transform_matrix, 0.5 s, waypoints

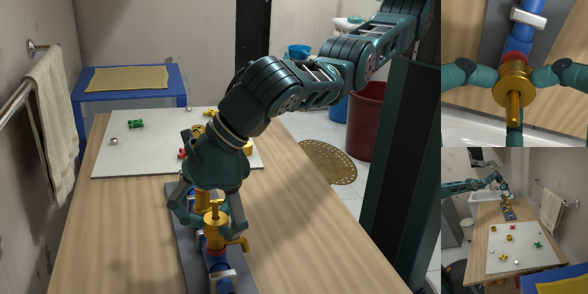R 709 172 101, 1 0 -100, -86 51 -1, 35, tips 0 -26 136, 22 13 137, -22 13 137. Base. Camera 968 602 504, -47 -75 -46, -85 53 0
matrix: -0.506 -0.862 0.007 0.709 -0.862 0.506 -0.003 0.172 -0.001 -0.007 -1.000 0.101; gripper: 0.035; thumb: 0.000 -0.026 0.136; index: 0.022 0.013 0.137; middle: -0.022 0.013 0.137
base: 0.000 0.000 0.000

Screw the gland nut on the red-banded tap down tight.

matrix: -0.229 -0.973 0.001 0.709 -0.973 0.229 0.000 0.171 -0.001 -0.001 -1.000 0.101; gripper: 0.048; thumb: 0.000 -0.031 0.136; index: 0.028 0.016 0.136; middle: -0.028 0.016 0.136
